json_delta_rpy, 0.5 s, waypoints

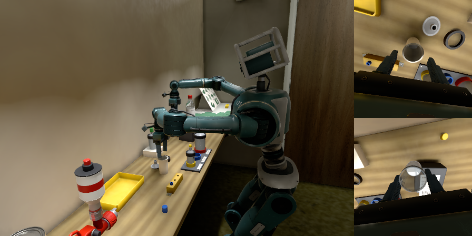R 583 -342 198, 5 -2 -100, 2 -100 2, 54. L 496 115 121, 0 0 -100, 0 -100 0, 69. Base. Camera 66 1090 606, 32 -91 -28, -95 -32 -5

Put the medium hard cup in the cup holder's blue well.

{"right": {"position": {"x": -59.9, "y": 136.1, "z": -0.8}, "rotation": {"roll": 2.2, "pitch": -0.6, "yaw": 33.6}, "grip": 0.47}, "left": {"position": {"x": -0.2, "y": -0.2, "z": -0.2}}, "base": {"forward": -0.1, "left": 0.1, "turn_left": 0.0}}
